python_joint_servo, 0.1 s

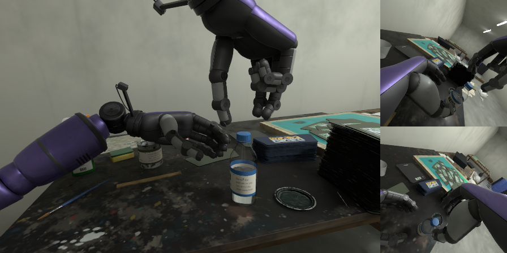R joints 104 6 -95 100 66 -104 119, 707 39 246, 0 0 -100, 88 -48 0, 85, tips 27 26 218, 41 138 220, 11 138 219, -17 70 116, -38 68 105. L joints 19 24 -9 103 82 -61 25, 724 147 133, -19 -91 -37, -98 20 0, 92, tips 26 -23 218, 37 -141 219, 7 -141 219, -22 -142 213, -48 -146 191. Torso joints 415. Camera 261 -113 338, 79 56 -26, 56 -82 -6
right.servo_j([1.806, 0.111, -1.662, 1.748, 1.155, -1.806, 2.084])
right.gripper.move(0.085)
right.move_thumb(0.027, 0.026, 0.218)
right.move_index(0.041, 0.138, 0.220)
right.move_middle(0.011, 0.138, 0.219)
right.move_ring(-0.017, 0.070, 0.116)
right.move_little(-0.038, 0.068, 0.105)
left.servo_j([0.330, 0.414, -0.155, 1.794, 1.426, -1.071, 0.428])
left.gripper.move(0.092)
left.move_thumb(0.026, -0.023, 0.218)
left.move_index(0.037, -0.141, 0.219)
left.move_middle(0.007, -0.141, 0.219)
left.move_ring(-0.022, -0.142, 0.213)
left.move_little(-0.048, -0.146, 0.191)
torso.move(0.415)

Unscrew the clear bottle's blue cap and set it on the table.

right.servo_j([1.801, 0.099, -1.681, 1.735, 1.158, -1.804, 2.113])
right.move_thumb(0.026, 0.025, 0.218)
right.move_middle(0.012, 0.138, 0.219)
right.move_little(-0.037, 0.068, 0.104)
left.servo_j([0.298, 0.371, -0.182, 1.806, 1.348, -1.027, 0.439])
left.move_thumb(0.027, -0.022, 0.218)
left.move_index(0.036, -0.141, 0.219)
